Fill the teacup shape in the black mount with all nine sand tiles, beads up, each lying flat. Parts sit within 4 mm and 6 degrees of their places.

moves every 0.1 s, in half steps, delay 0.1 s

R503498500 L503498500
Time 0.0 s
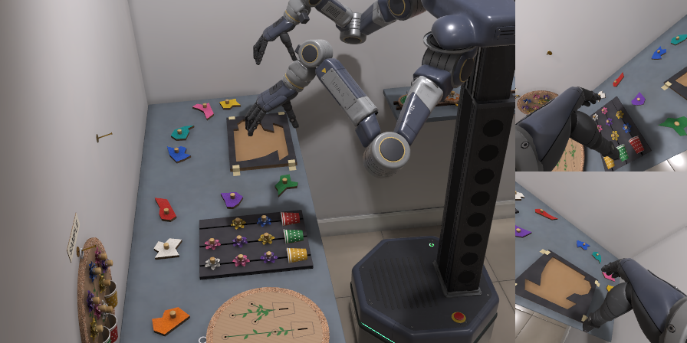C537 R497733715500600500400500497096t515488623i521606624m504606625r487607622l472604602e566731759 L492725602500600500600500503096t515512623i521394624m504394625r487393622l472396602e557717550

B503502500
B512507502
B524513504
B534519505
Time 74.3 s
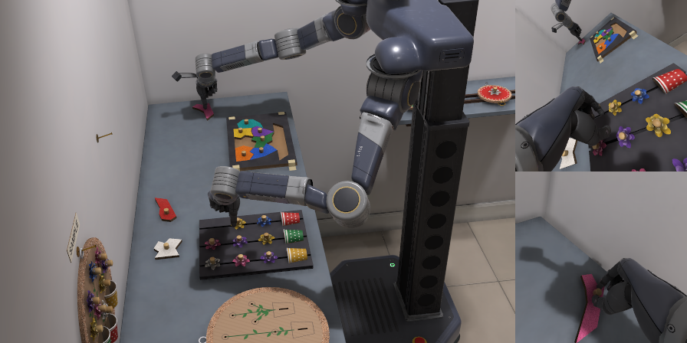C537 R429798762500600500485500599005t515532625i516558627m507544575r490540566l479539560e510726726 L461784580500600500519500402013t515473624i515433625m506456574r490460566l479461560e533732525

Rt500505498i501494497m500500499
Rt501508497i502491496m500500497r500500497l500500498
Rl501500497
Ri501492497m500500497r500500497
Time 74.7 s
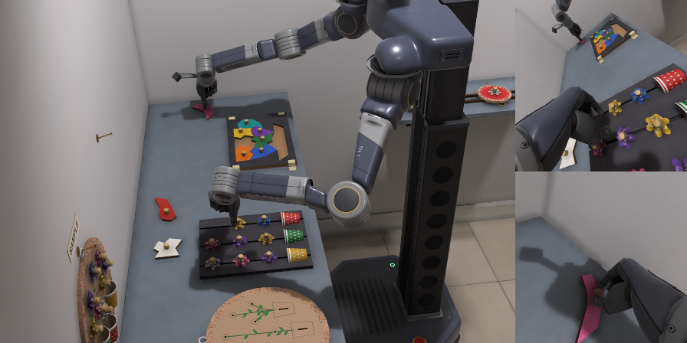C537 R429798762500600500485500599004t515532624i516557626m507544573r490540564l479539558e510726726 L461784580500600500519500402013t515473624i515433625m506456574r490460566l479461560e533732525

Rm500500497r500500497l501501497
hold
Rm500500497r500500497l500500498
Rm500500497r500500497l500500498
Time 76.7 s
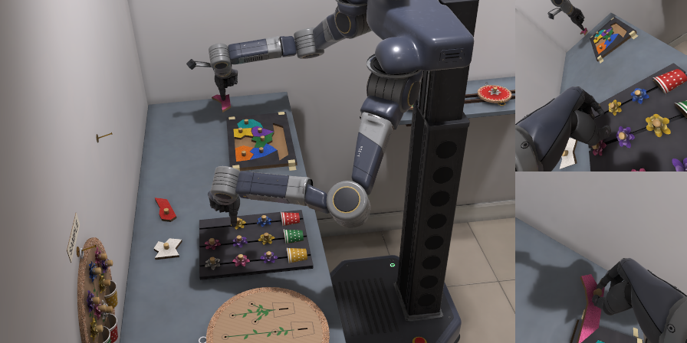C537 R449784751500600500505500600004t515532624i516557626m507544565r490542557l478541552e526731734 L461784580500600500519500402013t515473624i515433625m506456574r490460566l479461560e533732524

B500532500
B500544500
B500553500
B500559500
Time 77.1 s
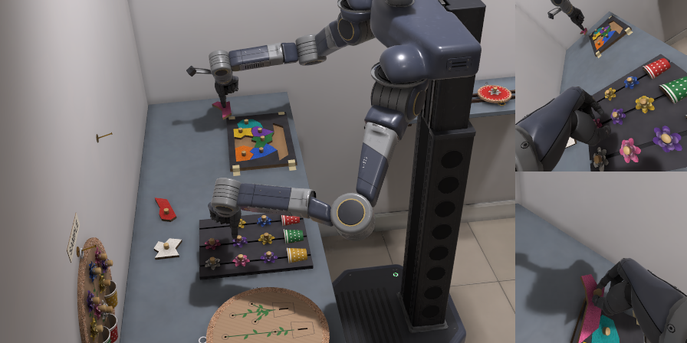C537 R450784733500600500505500600004t515532624i516557626m507544565r490542557l478541552e527731716 L462784561500600500519500402013t515473624i515433625m506456574r490460566l479461560e535732506

B500562501
B500561501
B500557500
B500550500
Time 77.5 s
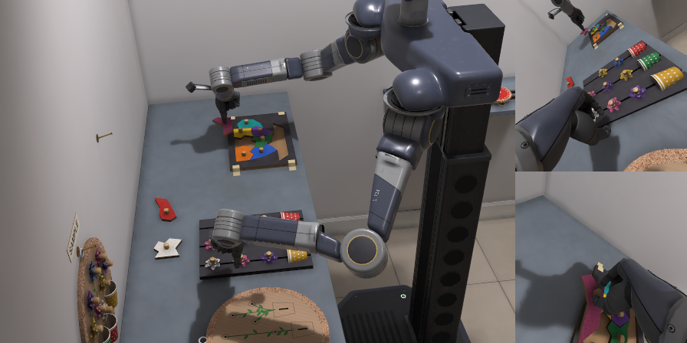C537 R451784709500600500505500600004t515532624i516557626m507544565r490542557l478541552e529731695 L464784537500600500519500402013t515473624i515433625m506456574r490460566l479461560e536732485

B500541500
B500529500
B500516500
hold
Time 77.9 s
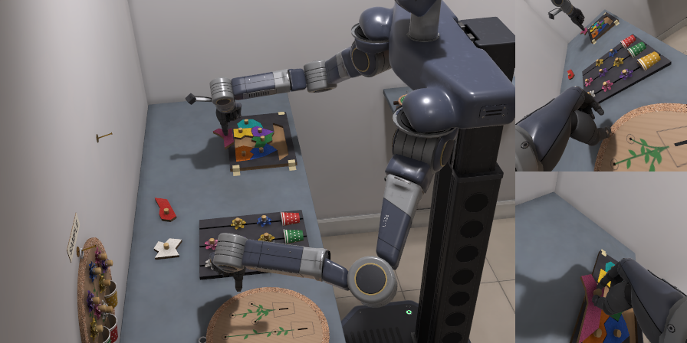C537 R453783691500600500505500600004t515532624i516557626m507544565r490542557l478541552e530731675 L465784520500600501519500402013t515473624i515433625m506456574r490460566l479461560e537732466

hold
hold
hold
hold
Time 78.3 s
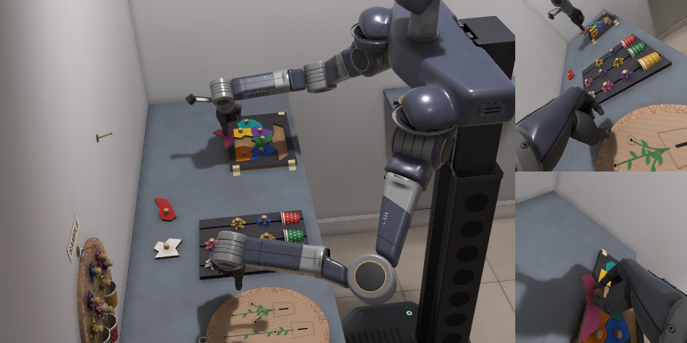C537 R453784693500600500505500600004t515532624i516557626m507544565r490542557l478541552e530731676 L465784522500600500519500402013t515473624i515433625m506456574r490460566l479461560e537732466

R529496493
R559498494
R592502495500502500500e579530510
R613502494500504500500e600532507
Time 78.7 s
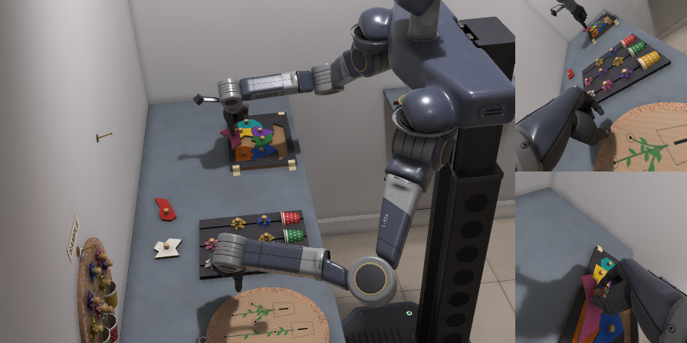C537 R464784692500600500506500600004t515532624i516557626m507544565r490542557l478541552e541735677 L465784521501600500519500402013t515473624i515433625m506456574r490460566l479461560e537732466

R624502490e611532497
R625504489t501508498i501493498m500501499e614530487
R611514490498502499500e606524478
R592524492e587516476
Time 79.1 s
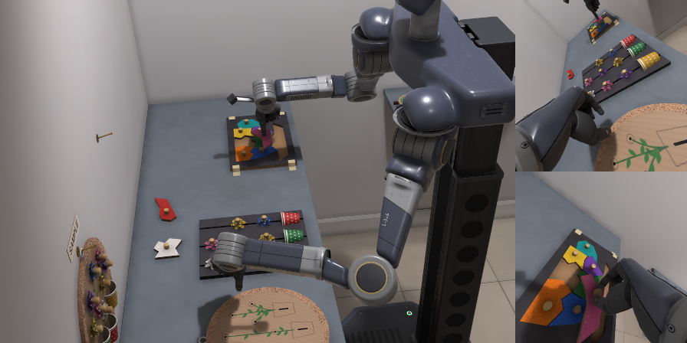C537 R490786690499600500507500600004t515532624i516557626m507545564r490542557l478541552e566742675 L465784521500600500519500402013t515473624i515433625m506456574r490460566l479461560e537732466

R555532496
R521536499
R503524500
hold
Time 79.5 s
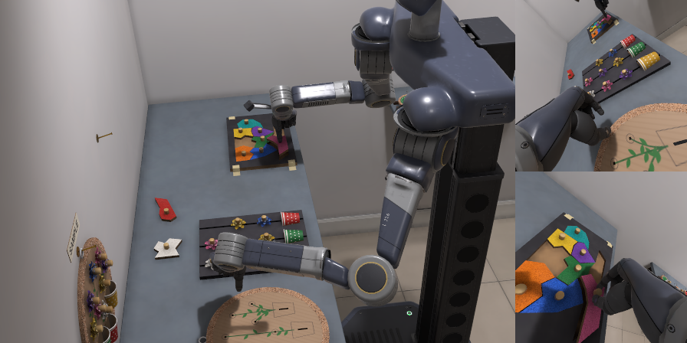C537 R497792689500600500508500600004t515532624i516558626m507545564r490542557l478541552e574743671 L465784521500600500519500402013t515473624i515433625m506456574r490460566l479461560e537732466

hold
hold
hold
hold
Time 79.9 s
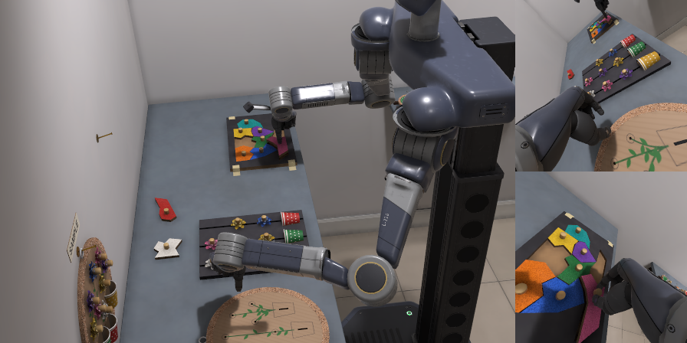C537 R497792689500600500508501600004t515532624i516558626m507545564r490542557l478541552e573743671 L465784521500600500519500402013t515473624i515433625m506456574r490460566l479461560e537732466

R502500501
R503500503
hold
R503498500
hold
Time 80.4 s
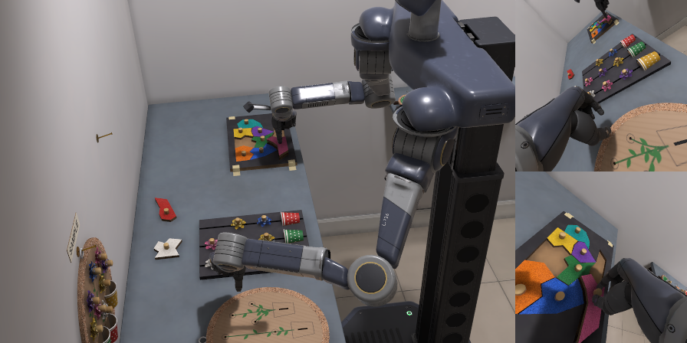C537 R497792690500600499508501600004t515532624i516558626m507545564r490542557l478541552e574743671 L465784521500600500519500402013t515473624i515433625m506456574r490460566l479461560e537732466

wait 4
R503504500503500503500
R503508500506500502500
R501510498
R500510500502500501500
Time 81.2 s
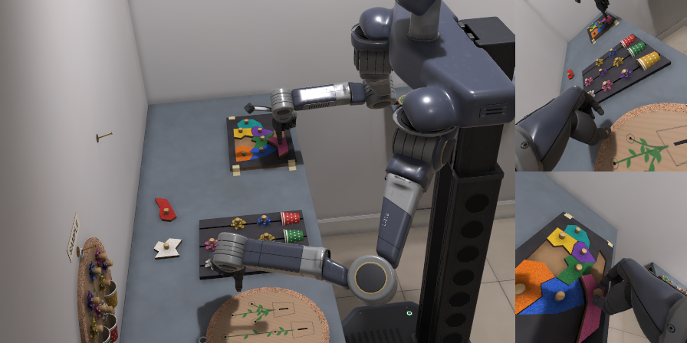C537 R497794690499600502508498600004t515532624i516558626m507545564r490542557l478541552e574744671 L465784521500600500519500402013t515473624i515433625m506456574r490460566l479461560e537732466

R503510500
R503510500
R503508500
R503506500
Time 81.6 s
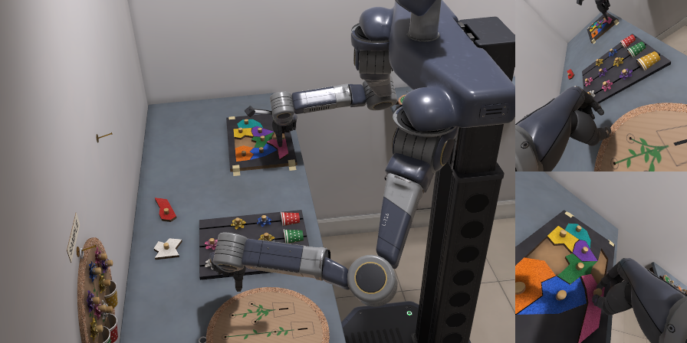C537 R497796690498600502508498600004t515532624i516558626m507545564r490542557l478541552e574744670 L465784521500600500519500402013t515473624i515433625m506456574r490460566l479461560e537732466

R502504501
hold
hold
hold
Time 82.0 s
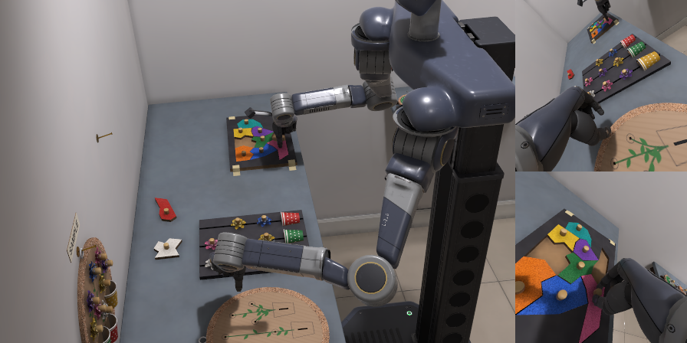C537 R497797690498600502508498600004t515532624i516558626m507545564r490542557l478541552e574745670 L465784521500600500519500402013t515473624i515433625m506456574r490460566l479461560e537732466

R501498498t501504499i501496499
R501496498t501500500i500499500
Rt500498500i500501500
Rt500497500i500503500
Rt500496500i500504500
Rt500495500i499508500m500500502r500500502l500500502
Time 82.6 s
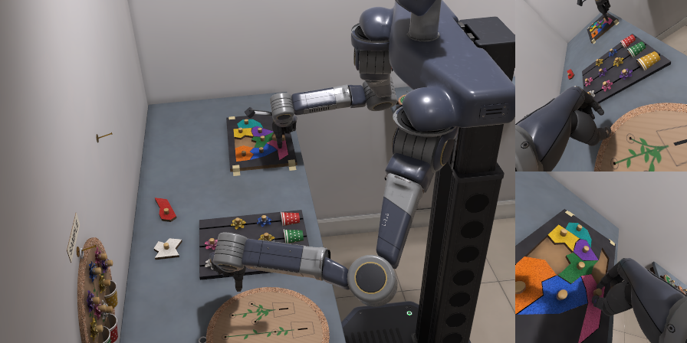C537 R497797690498600502508498600008t515530624i516560626m507545564r490542557l478541552e574745670 L465784521500600500519500402013t515473624i515433625m506456574r490460566l479461560e537732466

Rt500498500i499506499m500499505r500498503l501498503
Rm499500504r501497504l500499503
R503494500t500499500i500503500m499499506r500499503l501498503
R503472500498500499500t500494500i500507500m500499505r500500502l501498503e494490511
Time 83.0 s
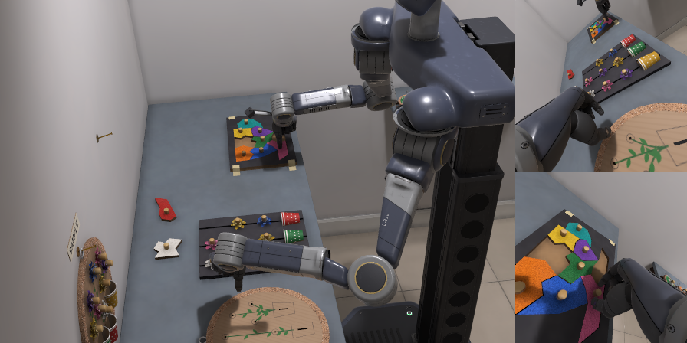C537 R497796690498600502508498600014t515527624i515566625m506545569r490540561l478540555e574744670 L465784521500600500519500402013t515473624i515433625m506456574r490460566l479461560e537732466

R501450493495498496500i500506500m500499504r500500502l501499503e489488517
R497448453497492497500m500500502r500500502e484496510
R492456411498484499500r500500502e478506498
R490472389500480500500m500500501r500500502l500500501e472512490
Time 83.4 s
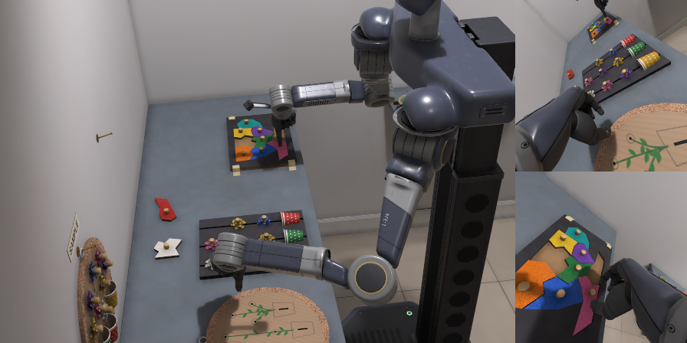C537 R497788686500600500505500600022t515521624i515573625m506543573r490540563l479539558e573743672 L465784521500600500519500402013t515473624i515433625m506456574r490460566l479461560e537732466

R488488379500478500500r500500502e464518484
R490496376500478500500e455522479
R489498377500478500500e450524472
R488500379498476499500e444526464
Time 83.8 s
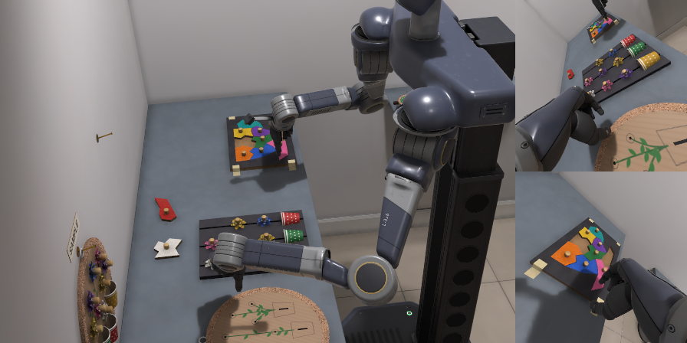C537 R494784656500600501487499599022t515521624i515573625m506543574r490540566l479538559e562748667 L465784521500600500519500402013t515473624i515433625m506456574r490460566l479461560e537732466

R483500378498474499500e439526458
R467498385499466502500e434520461
R448498399499456502500
R429500429500446500500 L502498501
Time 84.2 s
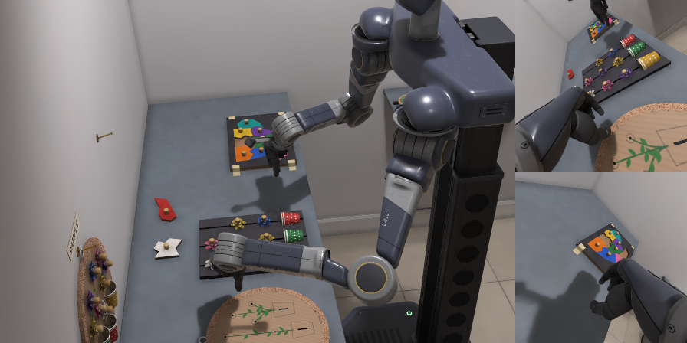C537 R487784631500600500464499593023t515521624i515573625m506543574r490540566l479539559e548752659 L465784521500600500519500402013t515473624i515433625m506456574r490460566l479461560e537732466

R412500459500442500500
R404500478497440500500e446464528
R400500486497438500500e451458535
R401498489499438502500e455456533
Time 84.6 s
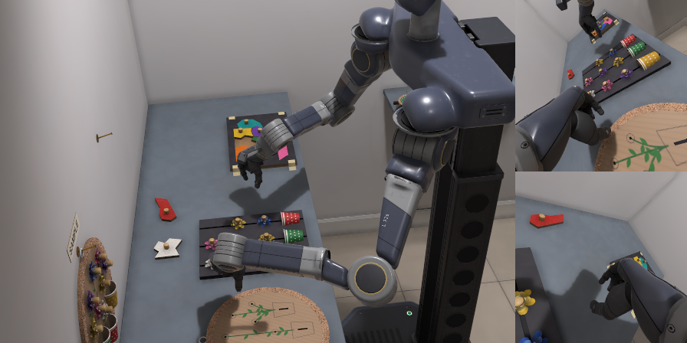C537 R471785622501600501432500573023t515521624i515573625m506543574r490540566l479539559e538748661 L465784521500600500519500402013t515473624i515433625m506456574r490460566l479461560e537732466

R401498489497438503500e456454529
R401500489497438503500e455454523
R402500490499440502500e452452518
R401498492499440502500e447450511
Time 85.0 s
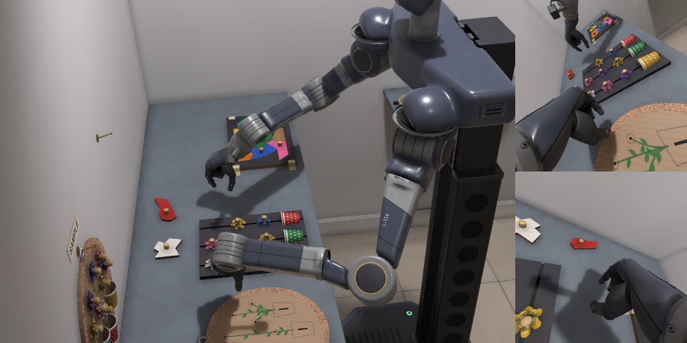C537 R449785618501600500406501535023t515521624i515573625m506543574r490540566l479539559e528738667 L465784521500600500519500402013t515473624i515433625m506456574r490460566l479461560e537732466

R400496490499438502500e443448503
R400496490497438503500e439448489
R401496492497440503500e436448477
R409498495497446503500
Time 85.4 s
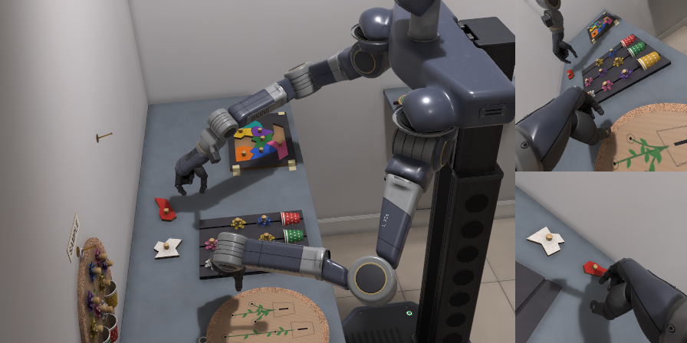C537 R425786614502600501401502483023t515521624i515573625m506543574r490540566l479539559e511724665 L465784521500600500519500402013t515473624i515433625m506456574r490460566l479461560e537732466

R420498497499454504500
R440502498499466504500
R462506500499478504500
R483504502
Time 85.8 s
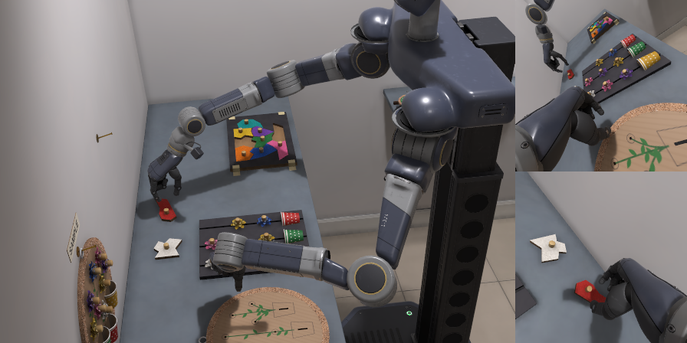C537 R410787613501600500411501454023t515521624i515573625m506543574r490540566l479539559e502721654 L465784521500600500519500402013t515473624i515433625m506456574r490460566l479461560e537732466

R497498503499498502500
hold
hold
hold
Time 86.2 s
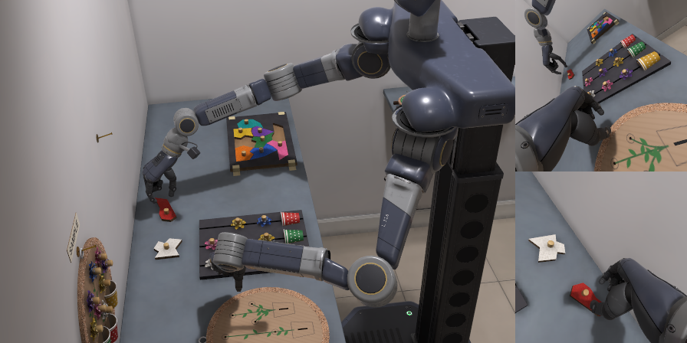C537 R408787613500600500413500451023t515521624i515573625m506543574r490540566l479539559e502721654 L465784521500600500519500402013t515473624i515433625m506456574r490460566l479461560e537732466

hold
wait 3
R505512494t500505500i500495500
R507528488
R509534486t500505500i500495500
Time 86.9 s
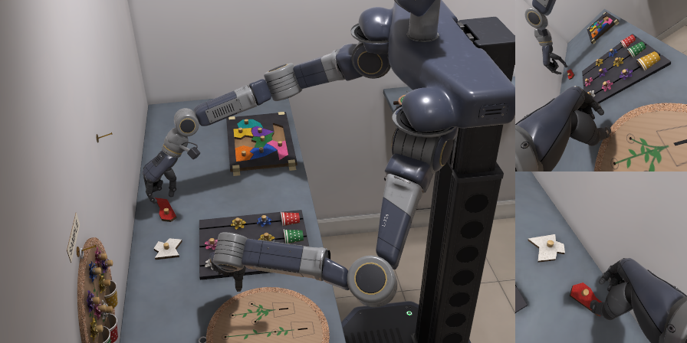C537 R409789612500600500413500452019t515523624i515571625m506543574r490540566l479539559e502723652 L465784521500600500519500402013t515473624i515433625m506456574r490460566l479461560e537732466

R508534491t500504500i500495500
R507530495t500504500i500495500
R504524498t500504500i500495500
R503514500t500504500i500495500
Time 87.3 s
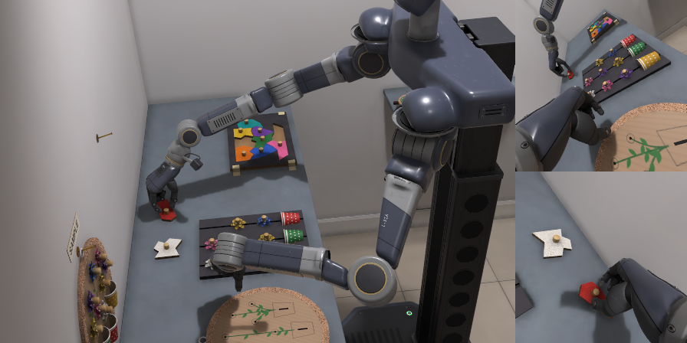C537 R409797610500600500413500451011t515528624i516565626m506543574r490540566l479539559e502726649 L465784521500600500519500402013t515473624i515433625m506456574r490460566l479461560e537732466

Rt500504500i500495500
Rt500504500i501495500
R504498501t500504500i501494500
Rt500499500i501494500
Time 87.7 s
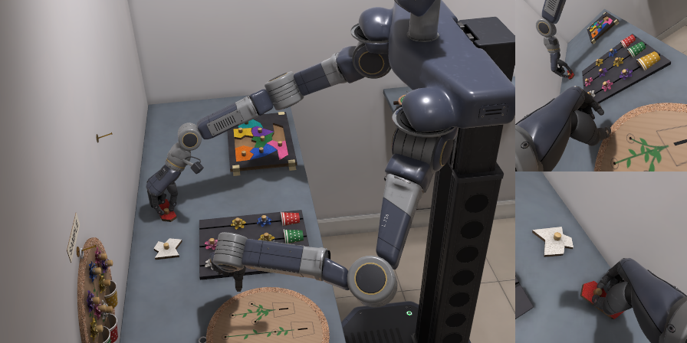C537 R409798610500600500413500452004t515532625i516560626m506543574r490540566l479539559e502726649 L465784521500600500519500402013t515473624i515433625m506456574r490460566l479461560e537732466

Rt500504498i500495498l500501500
Rt501509498i501493497m500500497r500500497l500501498
Rt501510497l501500497
Rt501510498i501493498m500500497r500500497l501501497
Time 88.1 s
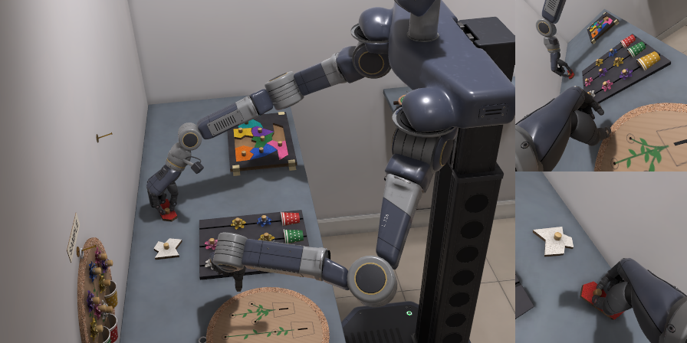C537 R409798610500600500413500451003t515532624i516558626m506543573r490540564l478539558e502726649 L465784521500600500519500402013t515473624i515433625m506456574r490460566l479461560e537732466

Rt500508498m500500497r500500497l501501498
R503494500m500500497r500500497l500500498
R503472500m500500497r500500497l500500498e494484511
R506450505
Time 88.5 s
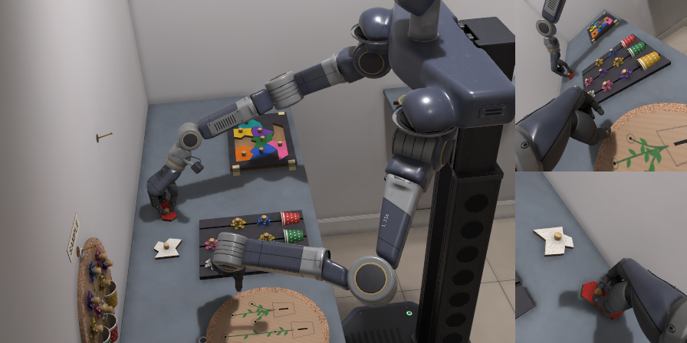C537 R410797610501600500413500452003t515533624i516558626m506544569r490540561l479540555e502725651 L465784521500600500519500402013t515473624i515433625m506456574r490460566l479461560e537732466

R527440530t501508498m500500497r500501498l500501498
R551446557
R569466580e565502584
R580486589m500501498r499501499l500501499e579508580
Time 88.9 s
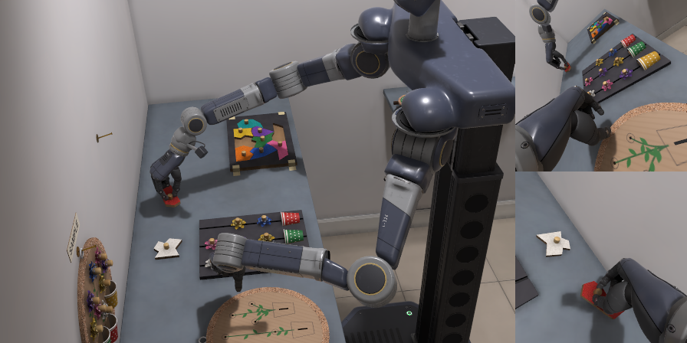C537 R417785619500600500412500452003t515533624i516558626m507544566r490541558l478541553e512723666 L465784521500600500519500402013t515473624i515433625m506456574r490460566l479461560e537732466

R585496592
R583498594
R582498593
R582498593e589508539
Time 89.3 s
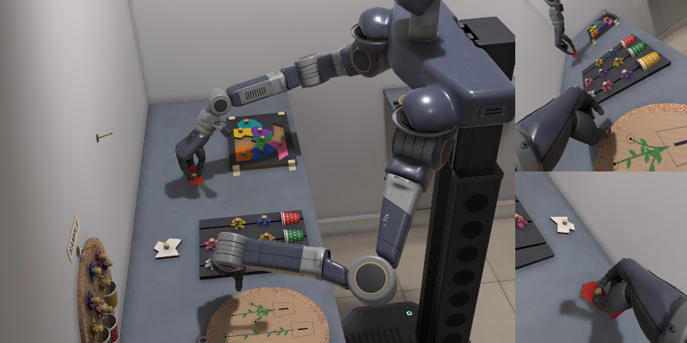C537 R434784639500600500412500452004t515533624i516558626m507545564r490542558l478542552e532727680 L465784521500600500519500402013t515473624i515433625m506456574r490460566l479461560e537732466

R583500591e590504532
R582498593e588504522
R580498591e585504515
R582498590500502500500e582504510
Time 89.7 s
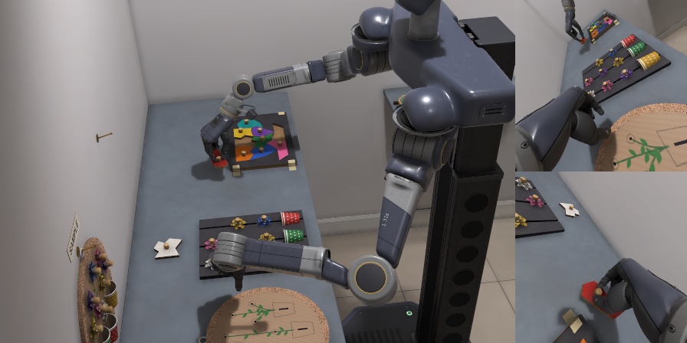C537 R452784659500600500412500452004t515533624i516558626m507545564r490542558l478542552e553728685 L465784521500600500519500402013t515473624i515433625m506456574r490460566l479461560e537732466

R583500588500506500500e583502503
R584500587501512498500e582500497
R585500585501518498500e579500492
R584500581498520499500e575502487
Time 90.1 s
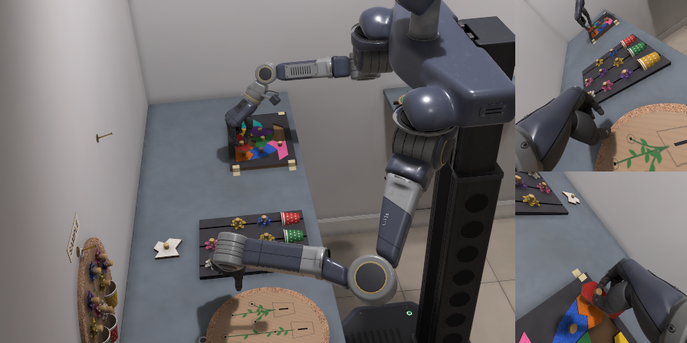C537 R470784679499600500409500458004t515533624i516558626m507545564r490542558l478542552e572728685 L465784521500600500519500402013t515473624i515433625m506456574r490460566l479461560e537732466

R563498562500518500500e552508483
R540498540500512500500e517562447
R530500530501510498500e486602413
R533504529501512498500e477588417
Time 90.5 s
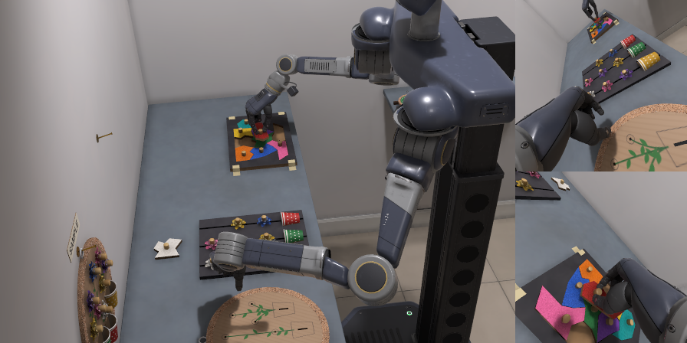C537 R482784691499600500405499469004t515533624i516558626m507545564r490542558l478542552e578741673 L465784521500600500519500402013t515473624i515433625m506456574r490460566l479461560e537732466

R536504529501512498500e481554441
R541506536500514497500e484540450
R550516546498518499500e482536452
R547528541500516500500e483530455
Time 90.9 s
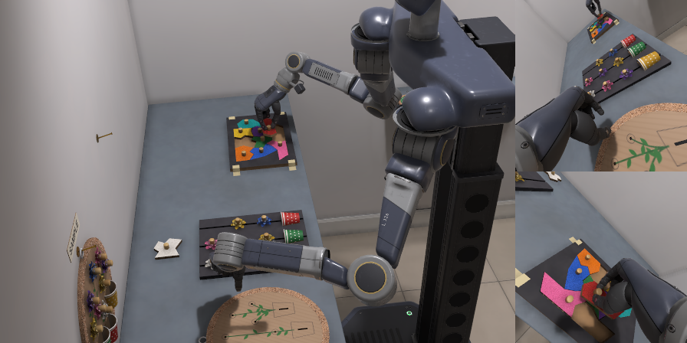C537 R491786699500600500402500479004t515533624i516558626m507545564r490542558l478542552e574751661 L465784521500600500519500402013t515473624i515433625m506456574r490460566l479461560e537732466

R526534521e481522466
R507530504501502498500e482514480
R501516498
hold
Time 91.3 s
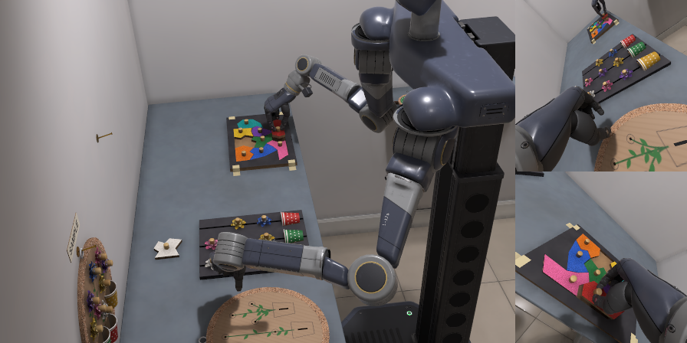C537 R495793703500600499401500485004t515533624i516558626m507545564r490542558l478542552e571754655 L465784521500600500519500402013t515473624i515433625m506456574r490460566l479461560e537732466

hold
hold
hold
hold
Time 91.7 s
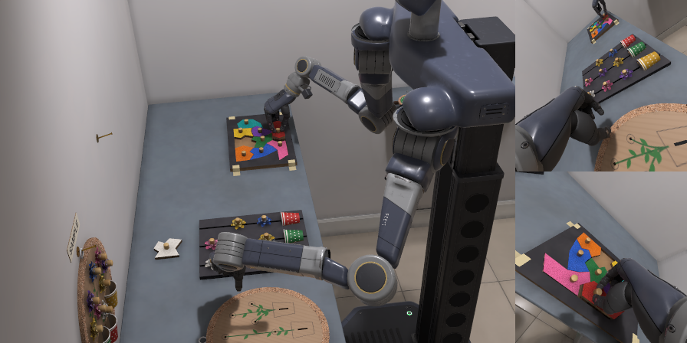C537 R495793703500600500401500484004t515533624i516558626m507545564r490542558l478542552e571754655 L465784521500600500519500402013t515473624i515433625m506456574r490460566l479461560e537732466

R501500498503498503500
R503504497503498505500e494510482
R504508495e490510481
R503510497e489506488
R503510500e491504492
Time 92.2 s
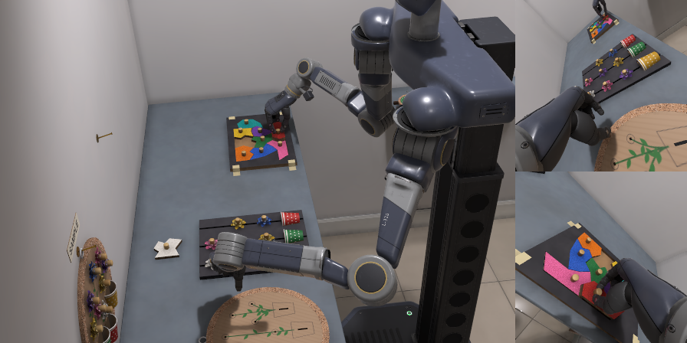C537 R495794703498600501401498484004t515533624i516558626m507545564r490542558l478542552e570756652 L465784521500600500519500402013t515473624i515433625m506456574r490460566l479461560e537732466

R503510500e491504492
R503508500e491504492
R501508498e492504494
Re495502496
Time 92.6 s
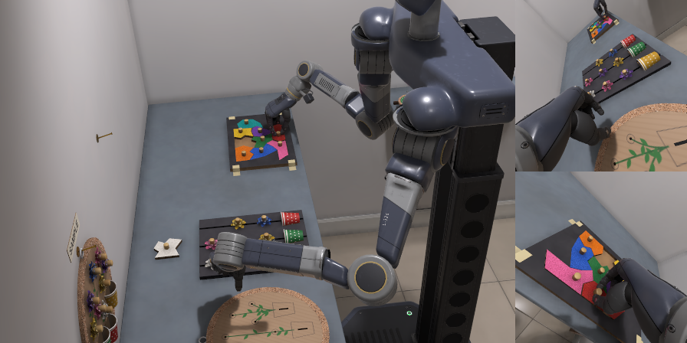C537 R496796703498600501401498484004t515533624i516558626m507545564r490542558l478542552e568757650 L465784521500600500519500402013t515473624i515433625m506456574r490460566l479461560e537732466

hold
hold
hold
R503498500t501504499i501496499
R503496500t500499500i500499500e493502496
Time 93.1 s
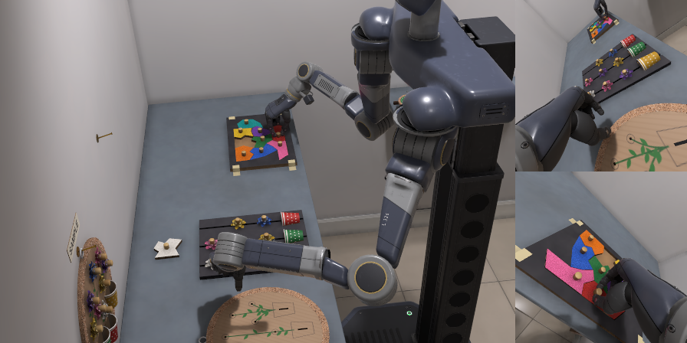C537 R495797703498600501401498484004t515533624i516558626m507545564r490542558l478542552e568757650 L465784521500600500519500402013t515473624i515433625m506456574r490460566l479461560e537732466

Rt500498500i500501500e488504496
R501496498t500497500i500503500
Rt500497500i499504500
R502498501t500495500i499507500m500500502r500500502l500500501
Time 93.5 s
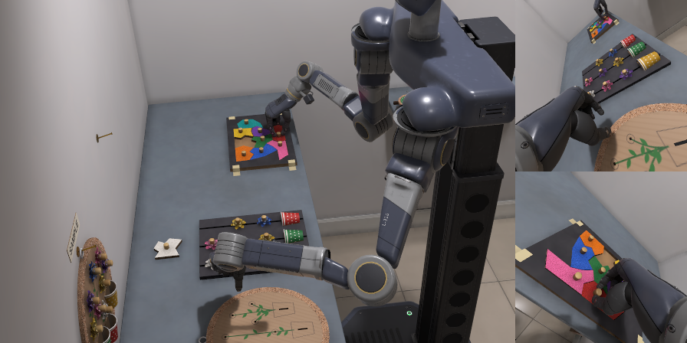C537 R496796703498600501401498484008t515530625i516560626m507545564r490542558l478542552e567758649 L465784521500600500519500402013t515473624i515433625m506456574r490460566l479461560e537732466

Rt500497500m500499505r501498503l500498504
Rt500499500m500500504r500499506l500499503
Rm500499506l501498505
R501492498t500498500i500503500m500499505r500500504l501499504
